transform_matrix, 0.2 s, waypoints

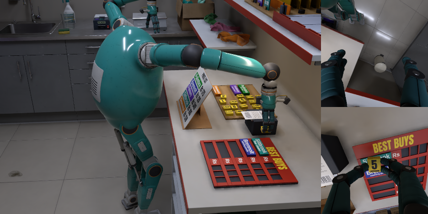R 301 -735 112, 2 -8 -100, -51 -86 6, 26, tips 0 -22 145, 12 21 147, -12 21 147. L 268 365 272, -1 0 -100, -3 100 0, 126, tips 0 75 145, 12 -74 147, -12 -74 147. Base. Camera -587 -1645 822, 37 81 -46, 91 -42 -1
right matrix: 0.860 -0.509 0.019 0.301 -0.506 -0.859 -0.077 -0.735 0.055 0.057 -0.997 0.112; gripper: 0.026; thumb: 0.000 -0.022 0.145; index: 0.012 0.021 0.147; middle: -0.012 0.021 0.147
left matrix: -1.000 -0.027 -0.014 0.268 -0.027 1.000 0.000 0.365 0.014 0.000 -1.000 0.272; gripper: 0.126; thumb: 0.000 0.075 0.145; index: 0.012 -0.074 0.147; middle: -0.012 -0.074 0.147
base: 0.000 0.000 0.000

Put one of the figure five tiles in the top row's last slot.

right matrix: 0.847 -0.532 0.019 0.265 -0.527 -0.844 -0.101 -0.770 0.069 0.075 -0.995 0.109; gripper: 0.011; thumb: 0.000 -0.014 0.143; index: 0.012 0.014 0.145; middle: -0.012 0.014 0.145
left matrix: -1.000 -0.028 -0.013 0.268 -0.029 1.000 0.001 0.365 0.013 0.001 -1.000 0.272
